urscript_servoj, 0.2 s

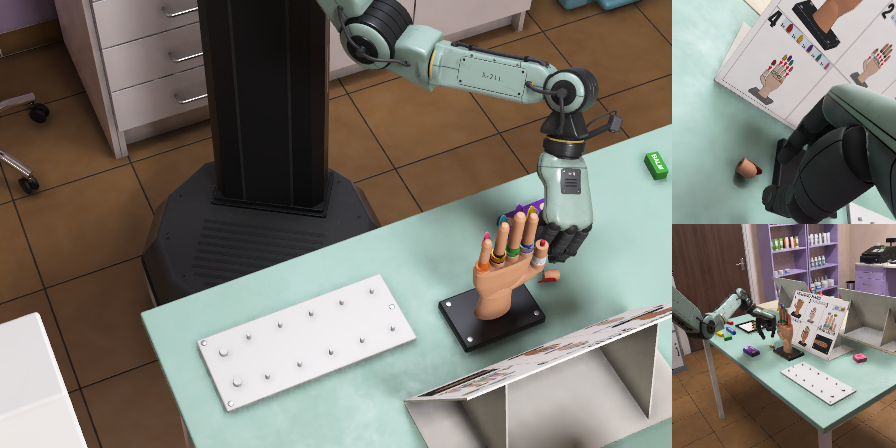R joints -69 36 66 -35 -86 46, 421 581 82, 5 -19 -98, 96 29 -1, 15, tips 19 32 149, 20 80 150, 8 52 89, -13 48 79. Torso joints 669. Base. Camera 1562 367 1562, -60 -8 -79, -14 99 1
servoj([-1.2071, 0.6267, 1.1586, -0.6057, -1.5033, 0.8004])
rq_move(222)
set_thumb([0.019, 0.032, 0.149])
set_index([0.020, 0.080, 0.150])
set_middle([0.008, 0.052, 0.089])
set_ring([-0.013, 0.048, 0.079])
set_torso([0.669])
set_base([0.000, 0.000, 0.0000])

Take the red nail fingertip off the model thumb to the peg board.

servoj([-1.2307, 0.7176, 0.9499, -0.6853, -1.4817, 0.8089])
rq_move(223)
set_ring([-0.013, 0.049, 0.079])
